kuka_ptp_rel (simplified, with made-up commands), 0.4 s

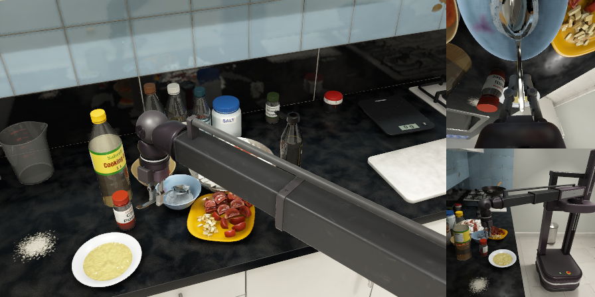R joints 58 254 240 7 -91 83, 580 -813 81, 10 8 -99, -63 78 0, 8. Torso joints 685. Camera 616 -25 783, -21 -78 -59, -96 28 -3

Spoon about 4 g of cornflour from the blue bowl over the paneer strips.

GRIP(0.0)
